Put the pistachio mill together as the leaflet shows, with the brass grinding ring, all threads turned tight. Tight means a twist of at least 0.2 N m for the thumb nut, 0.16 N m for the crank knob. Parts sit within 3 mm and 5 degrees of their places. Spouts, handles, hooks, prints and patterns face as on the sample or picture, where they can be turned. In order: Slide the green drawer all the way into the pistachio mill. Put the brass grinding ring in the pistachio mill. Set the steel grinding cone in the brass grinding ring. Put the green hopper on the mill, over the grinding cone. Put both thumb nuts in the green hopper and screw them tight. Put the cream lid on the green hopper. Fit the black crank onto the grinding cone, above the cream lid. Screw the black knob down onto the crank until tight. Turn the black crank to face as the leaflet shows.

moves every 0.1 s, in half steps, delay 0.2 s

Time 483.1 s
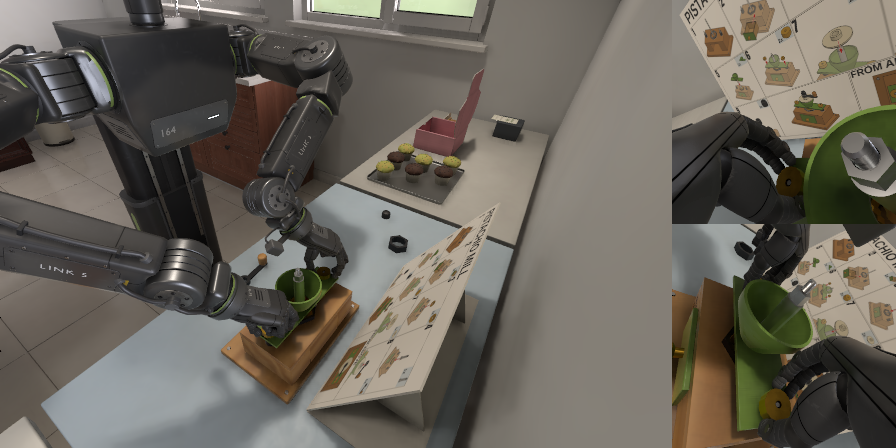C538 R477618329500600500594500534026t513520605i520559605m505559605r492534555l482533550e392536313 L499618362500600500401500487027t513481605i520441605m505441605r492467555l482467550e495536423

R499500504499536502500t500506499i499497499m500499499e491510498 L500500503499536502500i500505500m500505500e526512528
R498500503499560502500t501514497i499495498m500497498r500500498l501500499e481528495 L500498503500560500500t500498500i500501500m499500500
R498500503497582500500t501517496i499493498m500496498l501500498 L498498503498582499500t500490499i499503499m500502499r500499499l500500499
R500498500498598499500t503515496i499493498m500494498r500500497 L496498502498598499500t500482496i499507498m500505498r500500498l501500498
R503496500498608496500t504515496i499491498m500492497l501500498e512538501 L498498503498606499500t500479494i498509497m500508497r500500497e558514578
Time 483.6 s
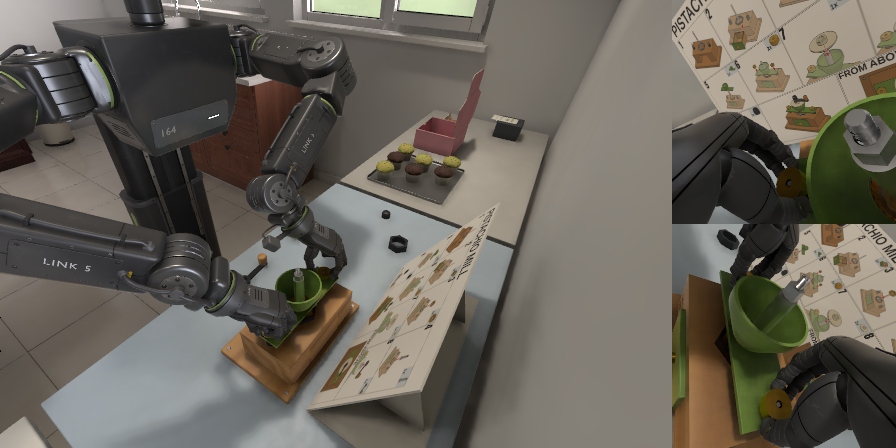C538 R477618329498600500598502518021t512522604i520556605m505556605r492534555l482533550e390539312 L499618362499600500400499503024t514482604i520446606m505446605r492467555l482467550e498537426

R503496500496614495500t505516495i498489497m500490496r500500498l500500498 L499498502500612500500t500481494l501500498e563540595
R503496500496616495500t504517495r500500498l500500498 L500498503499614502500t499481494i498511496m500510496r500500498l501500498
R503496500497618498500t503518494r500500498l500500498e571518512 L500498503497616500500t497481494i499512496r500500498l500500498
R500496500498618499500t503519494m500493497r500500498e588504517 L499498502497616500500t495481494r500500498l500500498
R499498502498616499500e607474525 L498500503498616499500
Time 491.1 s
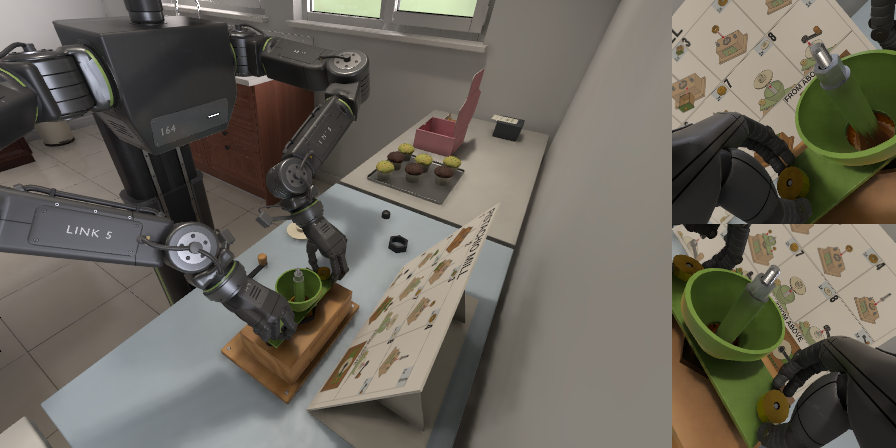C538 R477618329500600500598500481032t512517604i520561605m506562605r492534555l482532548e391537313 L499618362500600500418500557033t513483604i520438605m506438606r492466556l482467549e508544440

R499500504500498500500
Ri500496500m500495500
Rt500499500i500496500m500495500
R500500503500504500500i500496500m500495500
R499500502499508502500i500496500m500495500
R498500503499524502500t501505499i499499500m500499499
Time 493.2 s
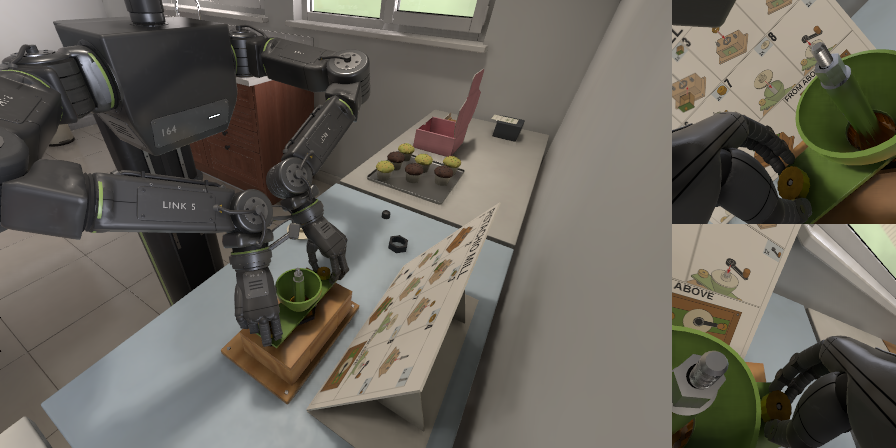C538 R477618329500600500530500405019t508522604i521553605m504554605r491534548l482534544e411540318 L499618362500600500418500557033t513483604i520438605m506438606r492466556l482467549e508544440

R497498500500506500500t499500500i501500500m500500501r500499501l500499501e509490505 Le500500500
R499496502500504500500t499499500i500501500m500501500e514484505
R499496502500498500500t500499500i500502500m500502500e509482505
R499498502500474500500t500499500i499502500m500502500e494476498
R500500503500436500500t500498500i500502500m500503500e457490484
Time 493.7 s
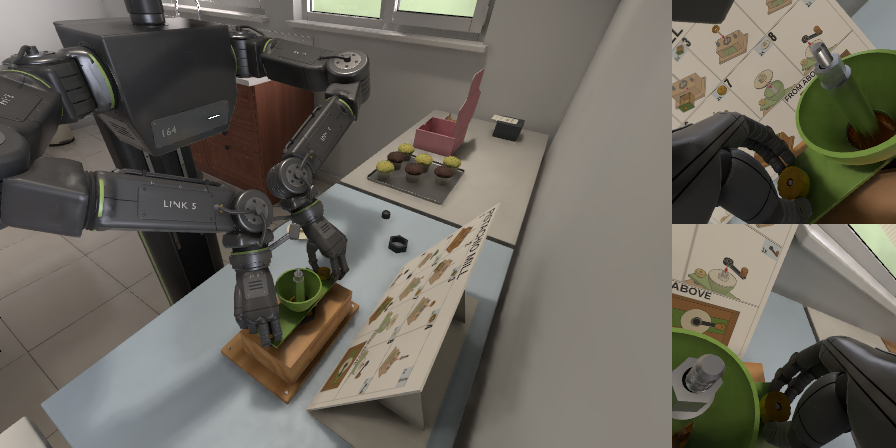C538 R477618329500600500528500404022t508519604i522554605m504554606r492534549l482534544e412539318 L499618362500600500418500557033t513483604i520438605m506438606r492466556l482467549e508544440

R498498503500402500500t502496500i500505500m500506500r500500502l501500501
R498498503500382500500t503497500i499505500l500500503e405514472
R498498503500374500500t503499500i499504500m501503500r500501504
R498498503500372500500t502501500r500500503e415514482
R500496503500392497500r500500504l501500501
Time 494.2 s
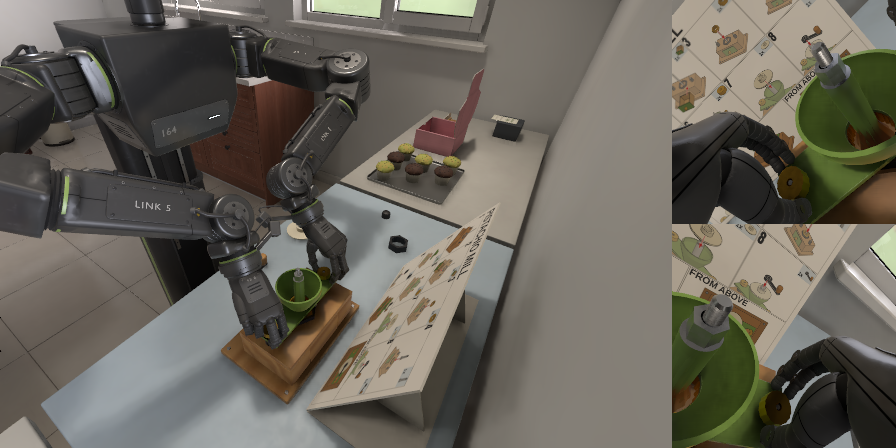C538 R477618329499600500565501424032t510516604i521559605m504561605r492534550l482533545e403537315 L499618362500600500418500557033t513483604i520438605m506438606r492466556l482467549e508543440

R500494503501428496500t501501500r500500502l501500501
R502496501r500500502l500500501
Rl500500501
Rl500500501
Rl500500501
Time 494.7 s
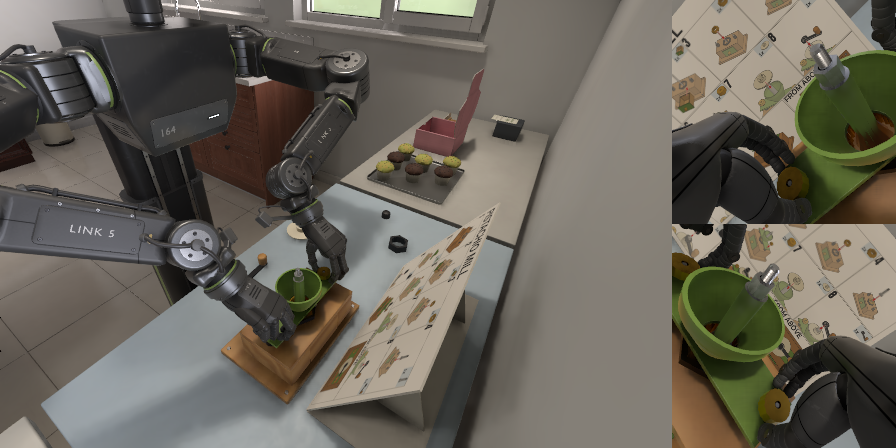C538 R477618329499600500598501479032t512517604i520561605m505561605r492534555l482533548e391538313 L499618362500600500418500557033t513483604i520438605m506438606r492466556l482467549e508543440

Rl500500501
Rt500505500i500496500m500494500
R498498503500496500500
Ri500496500m500494499
R500498503500500500500t500499500i500496500m500494499
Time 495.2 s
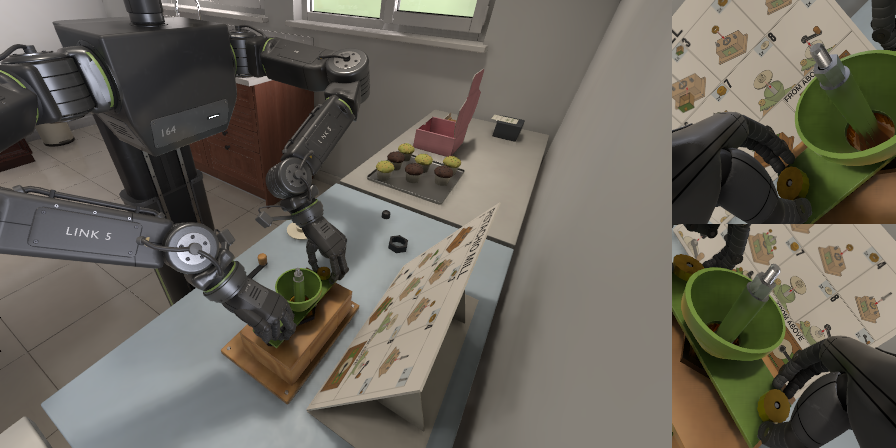C538 R477618329500600500598500481027t512519604i520559605m505558606r492534556l482533549e391538313 L499618362500600500418500557033t513483604i520438605m506438606r492466556l482467549e508543440

R500498503500504500500i500496500m500499500
R500498503498508499500i500496500
R498500503497524500500t501506499i499499500m500498499
R498500503499550502500t501514497i499496498m500494497r500500498l501500499
R498500503500574500500t502520495i498492497m499491496l501500498
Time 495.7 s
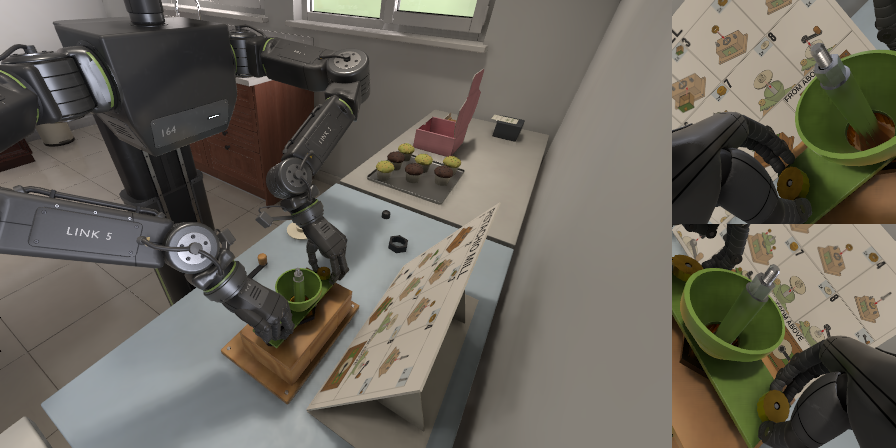C538 R477618329500600500598500479024t512518604i520555605m505555605r492534556l482533549e391538313 L499618362500600500418500557033t513483604i520438605m506438606r492466556l482467549e508543440

R499498502500588500500i499491497m499490496r500500497e541524506
R499498502498594499500t505518495i499490497l500500498
R499496502498596499500t507518495r500500498l500500498e563518513
R499498502498596499500t508518495r500500498e576502519
R499498502498596499500t510518495i497492498r500500498l500501498e590482524
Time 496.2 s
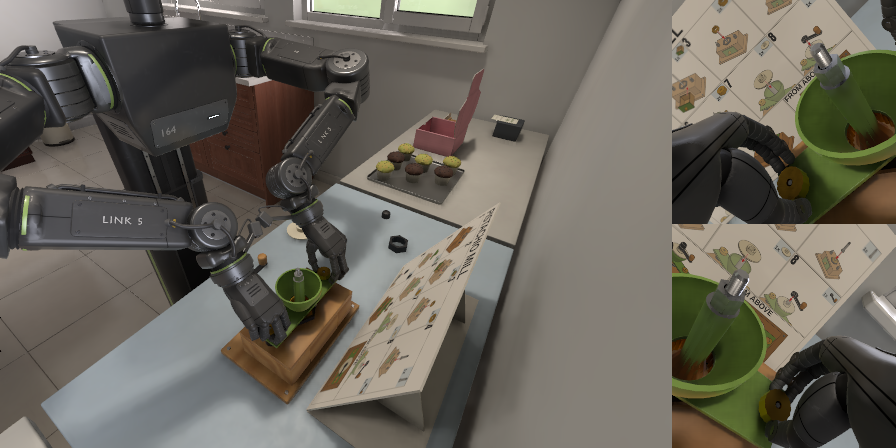C538 R477618329499600501575501434019t507522604i521554605m505554605r492534552l482533547e396542313 L499618362500600500418500557033t513483604i520438605m506438606r492466556l482467549e508543440

R499496504497580500500e584476525
R502496504497552500500t512517495i497491497r500500498l500501498
Rt513516495m500495498r500500498
hold
Rt515516496i499490497r500501498l500501499
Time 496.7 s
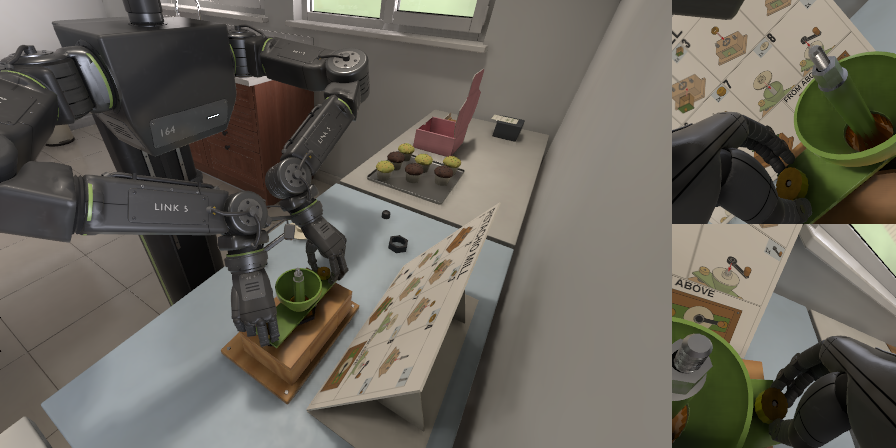C538 R476618328500600500531500405015t505525603i520554605m505550603r492534550l482535544e409541317 L499618362500600500418500557033t513483604i520438605m506438606r492466556l482467549e508543440

hold
Rt516516495m500496499
R506496505500502500500t508508498i499495498m500498499
Rt500500499i499500500m500500499r500499501l500499500e514490505 Le500502500
Rt500499500i499501500m500501500
R505496506500496500500t501498500i500502500m500502500e509480505
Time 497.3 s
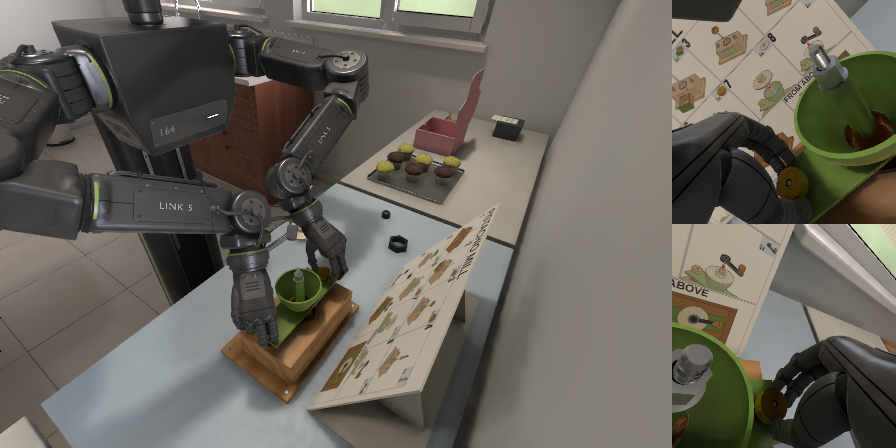C538 R476618328500600500528500404015t505524603i520554605m505550604r492535547l482536543e411540317 L499618362500600500418500557033t513483604i520438605m506438606r492466556l482467549e508543440

R504496505500476500500t503498500i500502500m500502500e494476498
R502496504500446500500t503498500i500503500m500502500
R502498504502420501500t505495501i500505500m500507500r500500503l500500501
R500498503502406501500t508495501m501509500l501499504e427506476 L498500503
R498498503500400500500t509496502m501507501r500499503l500499503e411520474
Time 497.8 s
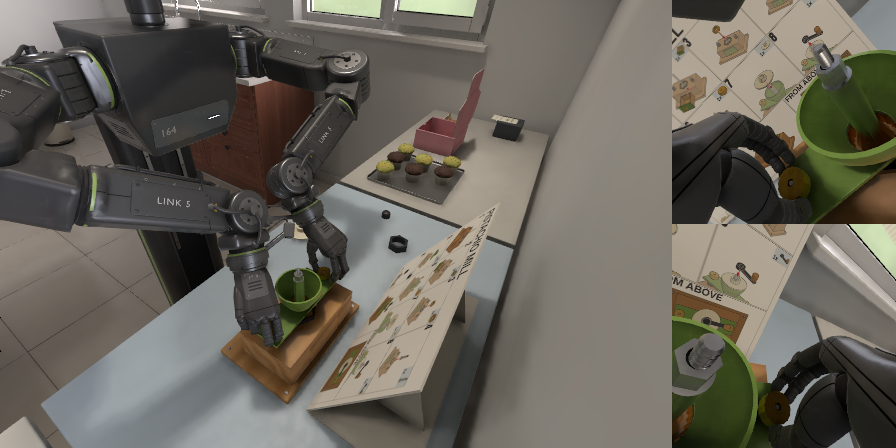C538 R477618329500600500543500410024t504520603i520557605m504554604r492533548l481535543e411537318 L499618362500600500418500557033t513483604i520438605m506438606r492466556l482467549e508543440

R498498503501396498500t505499501m501503501r500500504
R498498503500412497500t501501501m500500501l500500501
R499496502500442497500i500501500r500501503l501499504
Rl501499503
hold
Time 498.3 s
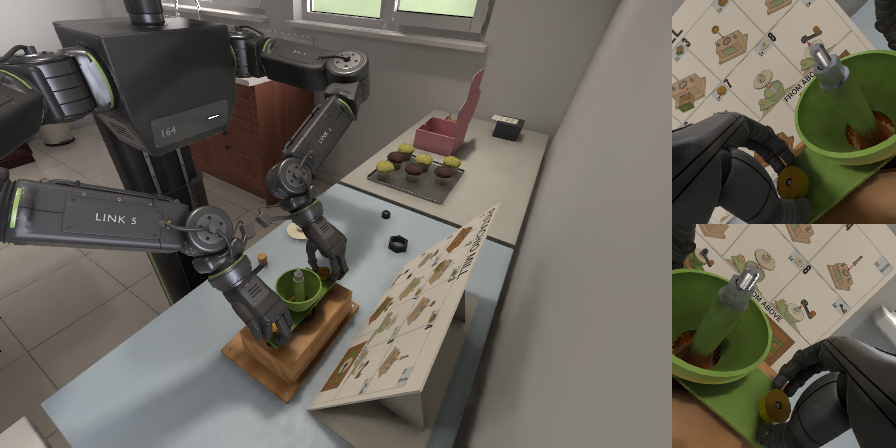C538 R477618329499600500588501453033t513516605i520561605m505562605r492533554l482534547e396538313 L499618362500600500418500557033t513483604i520438605m506438606r492466556l482467549e508544440

Rl500500501
hold
hold
Rt500507500i500496501m500495500 Lt500496500i500505500m500506500
hold
Rt500507500i500495500m500495500 Lt500496500i500505500m500506500
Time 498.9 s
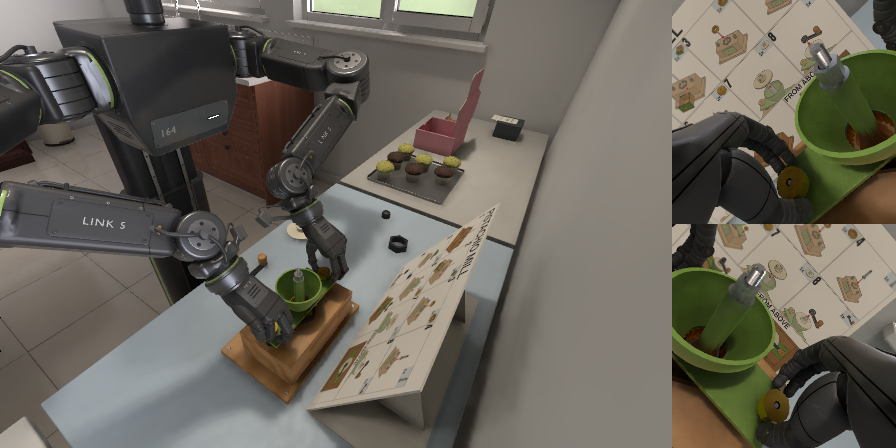C538 R477618329500600500592500460032t513517605i520562605m505561605r492534555l482533550e393538313 L499618362500600500418500557032t513483604i520438605m506439606r492466556l482467549e508544440

Rt500501499i500493499m500495500 Lt499501500i500505500m500506500
Ri500493500m500495500 Li500505500m500504500
Ri500499500m500494500 Li500505500m500501499
Rt501515497i499496499m500496498r500500499l500500499 Lt500493499i500502499m499504498
Rt502526492i498491497m500493496r500500498l500500498 Lt502480495i499506497m499509496r500500498l501499499
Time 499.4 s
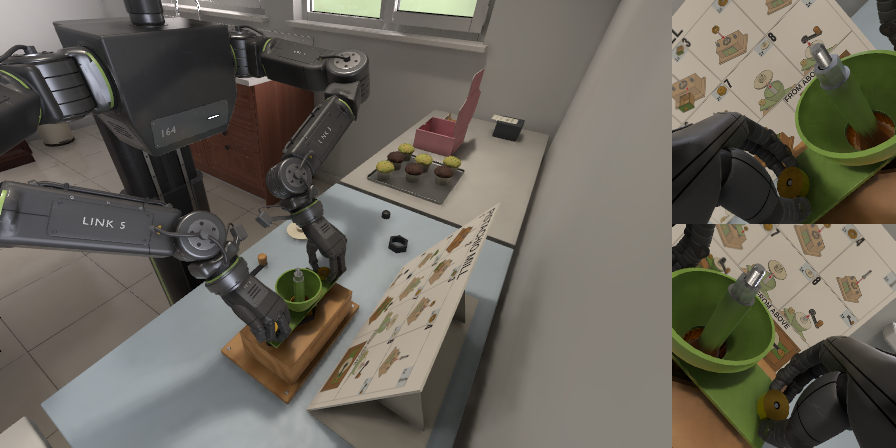C538 R477618329500600500592500460023t512519605i521554606m505554606r492534555l482533550e393538313 L499618362500600500418500557024t513483604i520446606m506446606r492466556l482467549e508544440

Rt503527491i498490496m500492495r500500497l501500498 Lt502477494i498508497m499511496l501500498
R500498503t502523492l501500498 Li498509497r500500497l501500498
R500498503500506500500r500500498l501501498 L500498503499506502500i499510497m500512495l500500498
R502498504500516500500t502524492r500500498l500500498 L500498503499518502500r500500498l500500498
R502498504500528500500t502527490i498488496m499490495r500500498l500500498 L500498503500528500500r500500498l500500498
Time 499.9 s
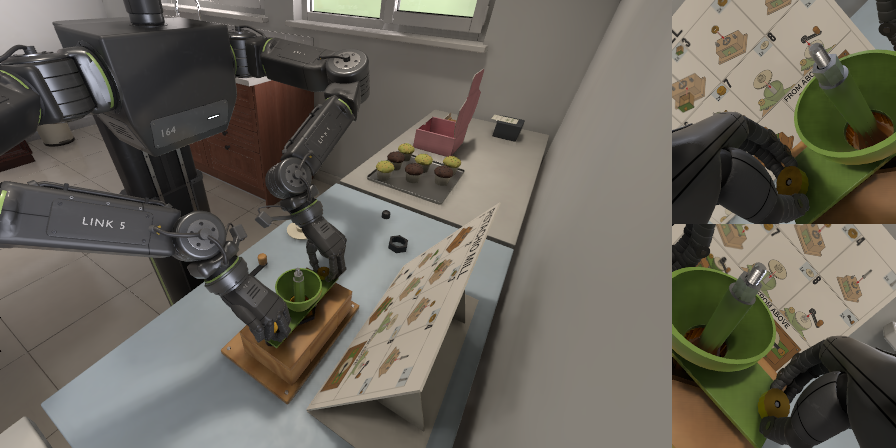C538 R477618329500600500592500460020t513522604i520555605m506554605r492534553l483533547e393538313 L499618362500600500418500557021t513479604i519446605m505446606r492466553l483467548e508544440

R502498504500534500500t503529489i498487496m499488495r500500498l500500498 L500498503500534500500
R500498503500538500500t504530487i498486495r500500498 L500498503500536500500r500500498l500499498
R502498501498538499500t506530488r499500498l500501498e531504506 L500498503498538499500
R502498501498538499500m500487494r499501498 L500498503498538499500t500478493i498510497m499510496r500500498l500499498
R502496501498538499500 L500498503500538500500r500499498
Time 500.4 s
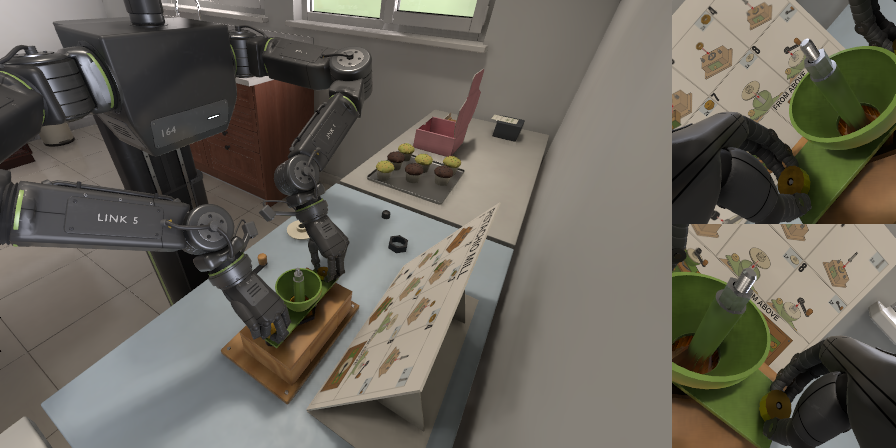C538 R477618329500600500583501444019t509522604i520554605m505554605r492534549l482533545e396539313 L499618362500600500431500572020t515480604i520446605m506448605r492466550l482466545e510543443

R502498501500540500500t510530488i498488496l500501499 L500498503500538500500t498477492i498511496l500499499
R500498500500540500500 L500498503500538500500t498476491i498512496m500511495e508486516
R500498500499534502500t513530488m498486494r500501499 L500498503499532502500t498473490i498514495m500512494r500499499
Lt498472489i498515495m499513494
Rt515531488r500501499 L500498503500510500500
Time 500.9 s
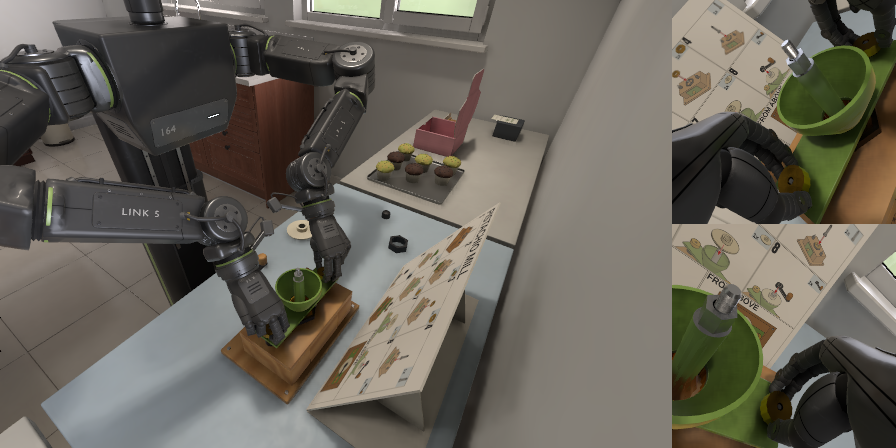C538 R477618329500600500566500425018t506523604i521552605m506554605r491535548l482535543e401541314 L499618362500600500452500587019t516479604i520446605m505448605r492465548l482465543e512541447

R500496503500506500500t516531487 Lr499499499
hold
Rt516530487i497487495r500501500
Lt497472489
R502498501t509516496i498493498m500494498 L499498502498502499500t498485496i498507498m501506498
R502498501498504499500t499500500i500499500m500499500r500499500 L499498502500504500500t501500500i500500501m500501500
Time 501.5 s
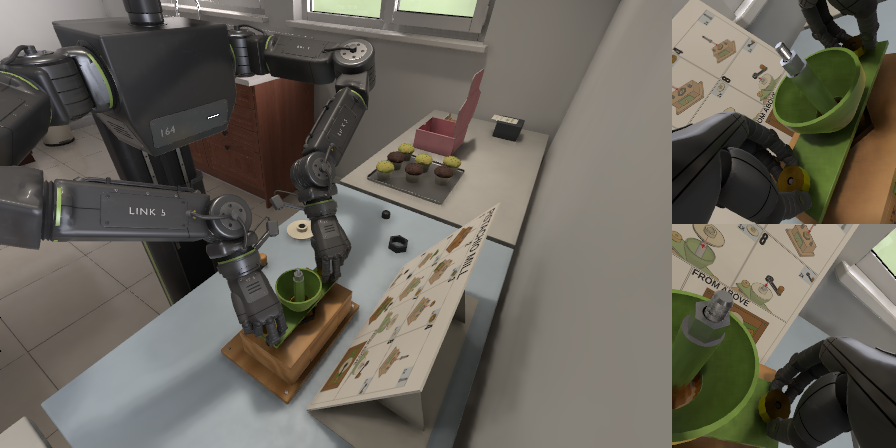C538 R477618329499600500560500420017t507523604i521553605m504553605r492536547l482535543e403541315 L499618362500600500457500590019t516479604i521447605m504448605r491464547l482465543e512540448

R499498502t500499500i500501500m500501500 L497498500t500501500i500499500m500499500
R499498502500498500500t501499500i500502500m500502500 L497500500499498502500t499501500i500499500m499499500
R499498502500480500500t502499500i500503500m500502500 L496500502500480500500t499501499i500498499m500498499
R499498502500452500500t502498500i500503500m500503500e471488492 L498498503500452500500t499502500i500497500m500497500e492516481
R499498502500430500500t504495500i500506500m500506500r500500502l500500502 L498498503500430500500t498504500i500494500m500492500r500501503l500501502
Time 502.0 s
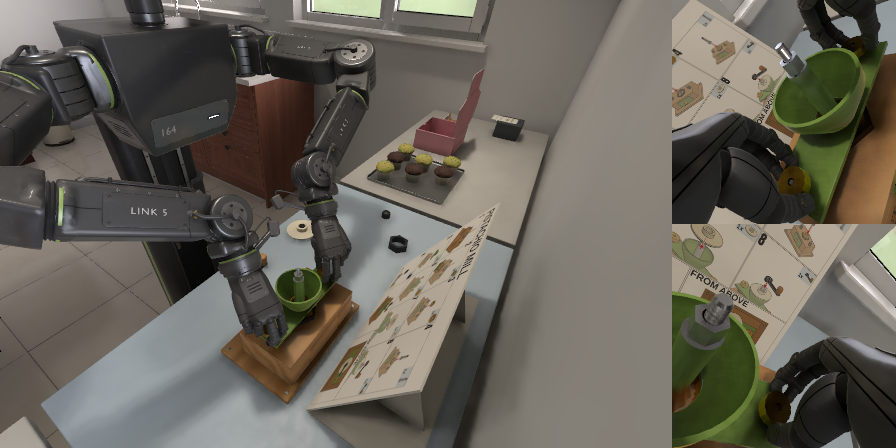C538 R477618329500600500560500420022t505520604i521555605m504555605r492535547l482535543e403541315 L499618362500600500458500591023t516482605i521445606m504447606r491464547l482465543e512540448

R498498503500416500500t506495500i499505500r500499503l500499503 L500498503500416500500t498503500m501493500l501502503e479522456
R498498503500426500500t505498500m501503500r500499506l500498505 L500498503498426499500t498500500i499497500r500502506l500501503
R499496502501450498500m501501500 L498500503498450499500t498499500r500500503
Rt501502500l500500503 Lr500500503l500500501
Rt501501500r500500502l501500501 Lt499499500l500500501
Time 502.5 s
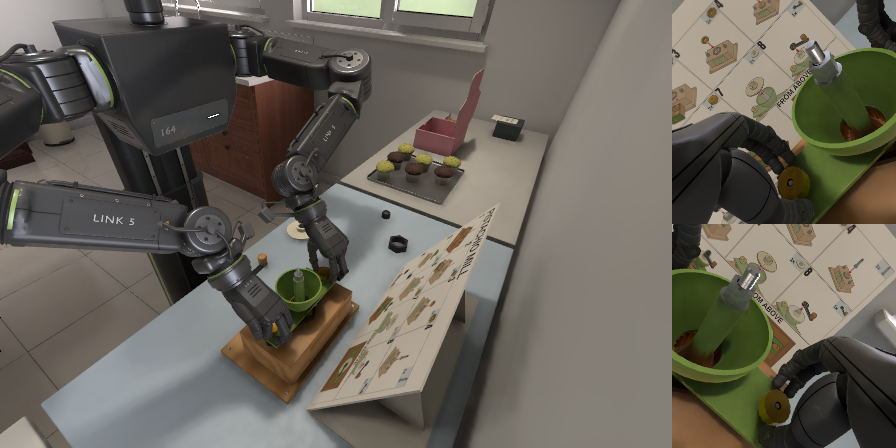C538 R477618329499600500589501454033t511515604i520561605m505561605r492534552l482533547e395539313 L499618362499600500422500563033t514484604i520439605m505439605r491466552l482467546e509543443

Rr500500502l501500501 Lr500500502
Rl500500501 L500498503l501500501
Rl500500501 Ll501500501
Rt500504500i500495500m500495500 Lt500495500i500505500m501505500r500501502l501501503
Lr500501501
Rt500504500i500495500m500495500 Lt500495500i500506500m500505500
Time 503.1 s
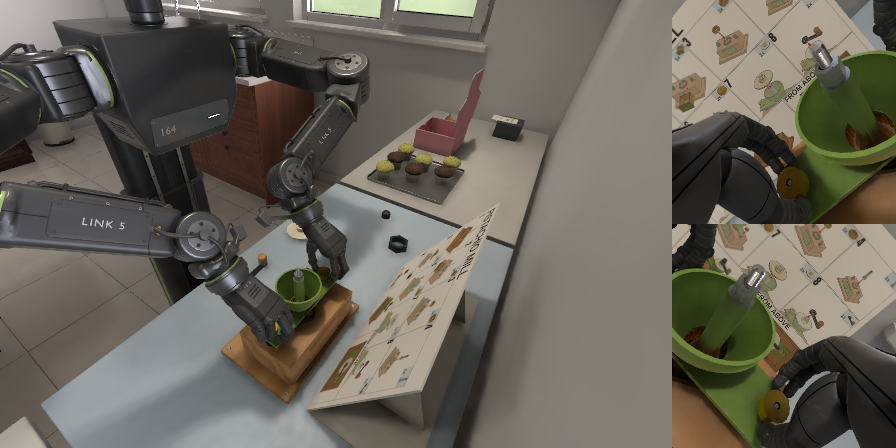C538 R477618329500600500592500461032t512517604i520561605m505561605r492534555l482533550e393538313 L499618362500600499418500557032t513483604i520439605m505439605r491465554l482467548e508544441

Rt500499500i500495500m500495500 Lt500501500i500506500m500505500
Ri500495500m500495500 Li500506500m500505500
Rt501500500i499500500m500499500 Lt500499500i500501500m500501500
Rt501512498i499496499m500496498r500500499 Lt501486497i499504498m500503498r500500499l500499499
Rt502523494i498491497m499491496r500500497l500500498 Lt502474492i498509496m499508496r500500497l500500498
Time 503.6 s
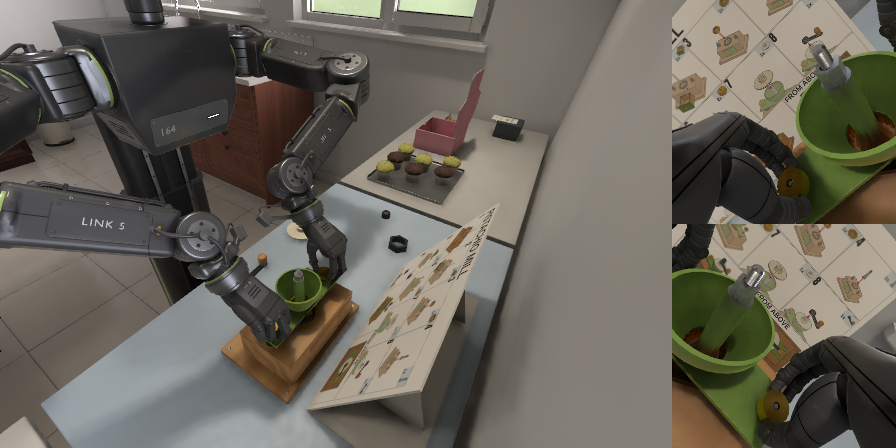C538 R477618329500600500592500461024t512518604i521554606m505554606r492534555l482533550e393538313 L499618362500600499418500557023t513482605i520447606m506446606r491466555l482468550e508544441

Rt503529490i498486495m499487494l501500498 Lt503468488i498514495m499512494l501500498
Rt502527490i498485495 Lt503471489i498514495l501500498
R500498503498506499500t502528489i498483494m500485493r500500498l501500498 L500498503500506500500t503471489i498515495m500513495r500500498l501499498
R500498503499518502500r500500498 L500498503500518500500m500513495r500500498
R500498503499528502500i497484494r500500498l500500498 L500498503500528500500r500500498l500500498
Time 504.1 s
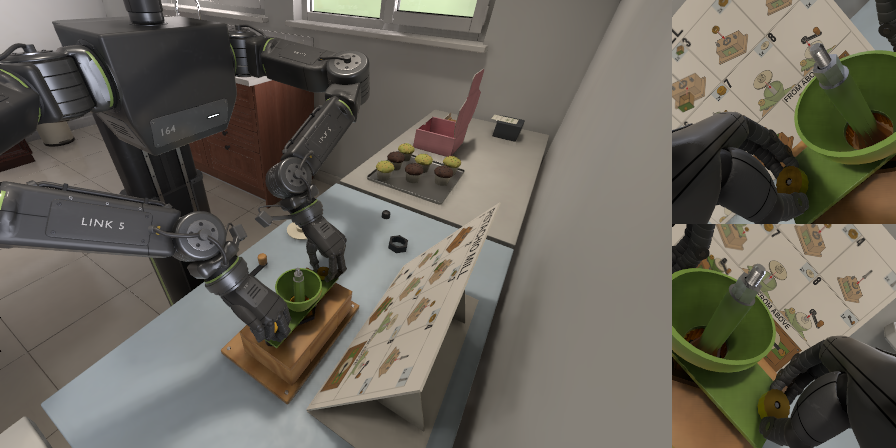C538 R477618329500600500592500461019t513522604i520554605m505553605r492534552l483533548e393538313 L499618362500600499418500558019t513478604i520447605m505446604r491466553l482467547e508544441

R499498504500534500500 L500498503500534500500e509488517
R499498504498536499500t503529489i497485495m499486494r500500498l500500498 L500498503500536500500t502470488r500500498l500500498
R500498503498538499500e525508504 L500498503500538500500
R500498503500538500500 L500498503500538500500
R500500503500538500500t507529489i497486495m498485493r500501499l500501499 L500498503500540500500t499470488m500511495r500499498l500499499
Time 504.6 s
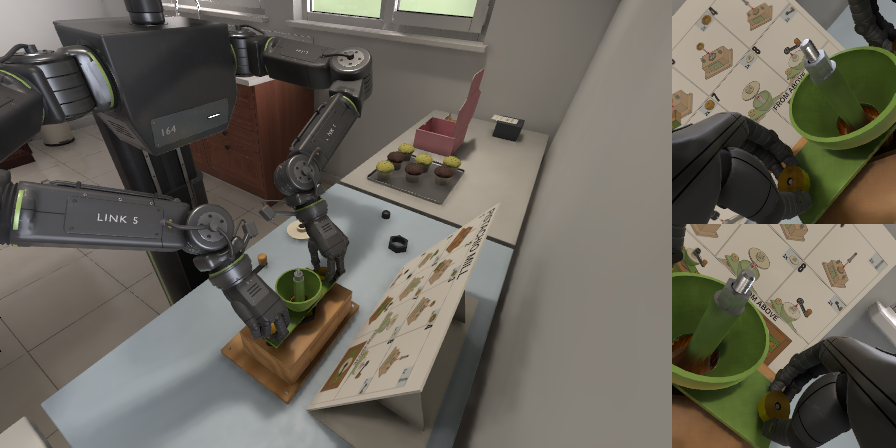C538 R477618329500600500583500444019t510521604i521553605m506553605r492534549l482533545e396540313 L499618362500600500431500572019t516479605i521447605m505447605r492466550l482467545e510543443

R500500503500538500500 L500498503500538500500
R499498502500538500500t511529489i496487495r500501499e532502507 L500498503498538499500
R499498502500532500500 L500498503498532499500t497471488r500499499l500499499
R499498502500522500500
Rt515529489r499501499l500501499 L499498502500512500500
